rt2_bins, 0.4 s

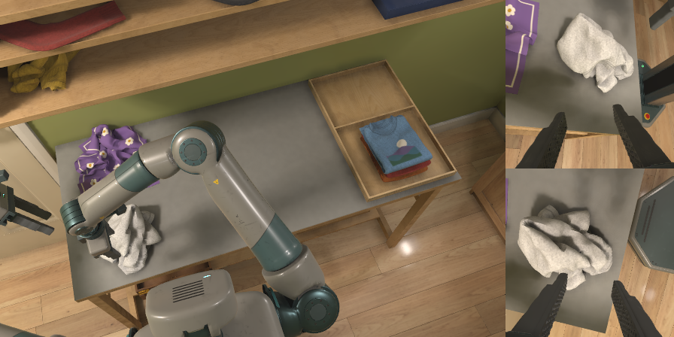R 433 205 987, 9 -3 -100, -99 -6 -9, 61. L 572 386 961, -25 -53 -81, -90 -18 39, 64. Base. Camera -104 -49 2191, 47 -15 -87, -31 -95 -1

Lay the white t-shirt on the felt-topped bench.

0 132 130 116 128 118 70 140 116 131 137 125 106 119 128 128 128 128
